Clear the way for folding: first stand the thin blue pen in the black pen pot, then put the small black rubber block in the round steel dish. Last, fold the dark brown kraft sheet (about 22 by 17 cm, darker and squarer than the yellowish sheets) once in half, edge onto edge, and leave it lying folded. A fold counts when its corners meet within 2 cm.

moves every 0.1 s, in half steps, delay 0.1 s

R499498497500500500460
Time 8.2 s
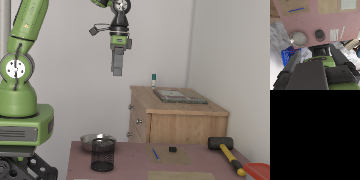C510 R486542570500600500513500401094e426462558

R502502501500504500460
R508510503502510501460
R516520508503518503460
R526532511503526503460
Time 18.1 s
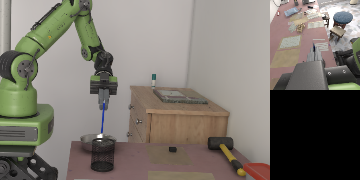C510 R478569552510557419401500487005e445483595

hold
hold
R504518499
R510540501
R509564505
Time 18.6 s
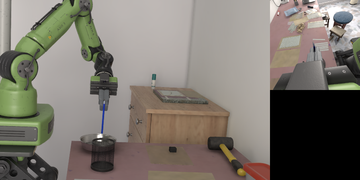C510 R479570552510557419401500487005e446484595

R502578507
R497582509
R497578509
R497564508
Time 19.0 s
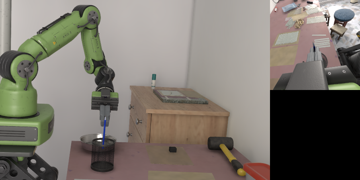C510 R480586554510557418401499487005e454496601

R497548503
R498534499
R498524499503500499519
R498512499
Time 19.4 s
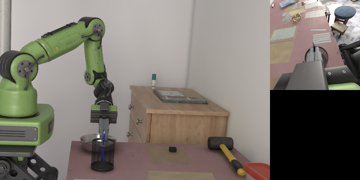C510 R480597555510557419401500487005e458505605

hold
R499498497
R499498497
hold
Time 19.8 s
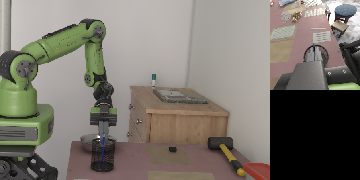C510 R480599555510558419401500487005e458506605

hold
hold
hold
hold
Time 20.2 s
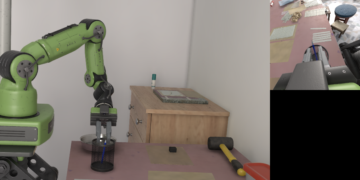C510 R480599555510558419401500487024e459506605

hold
R498478506501496503500
R498456512501492503528
R506438525504486506500
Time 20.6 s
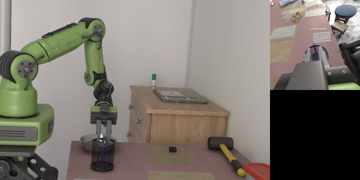C510 R480596556511558419401499486024e458505605

R515436535506480508500
R532450541509472510500
R542472543509468512500
R551488542510466512500
